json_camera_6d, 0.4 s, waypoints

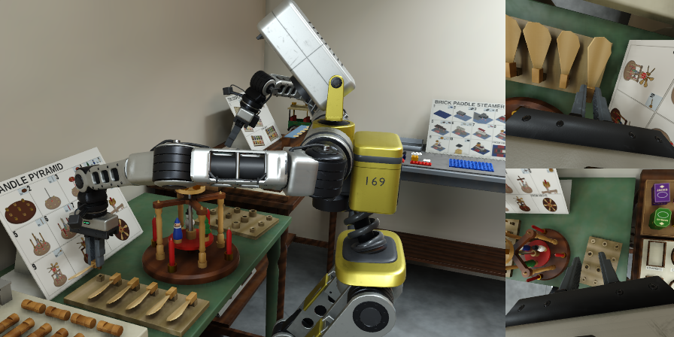R -72 -85 1504, -49 82 28, 6 -29 96, 33. L -385 226 1180, -3 97 25, -92 -12 36, 13. Base. Camera 642, 2 -96 -29
{"right": {"position": [-0.072, -0.085, 1.504], "rotation": [-0.868, -0.487, -0.094, 0.059, -0.289, 0.956], "gripper": 0.033}, "left": {"position": [-0.385, 0.226, 1.180], "rotation": [-0.383, 0.221, -0.897, -0.923, -0.125, 0.364], "gripper": 0.013}, "base": [0.000, 0.000, 0.000]}

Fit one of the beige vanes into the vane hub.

{"right": {"position": [-0.072, -0.085, 1.504], "rotation": [-0.868, -0.487, -0.094, 0.059, -0.289, 0.956], "gripper": 0.033}, "left": {"position": [-0.334, 0.186, 1.172], "rotation": [0.068, 0.256, -0.964, -0.998, 0.005, -0.069], "gripper": 0.000}, "base": [0.000, 0.000, 0.000]}
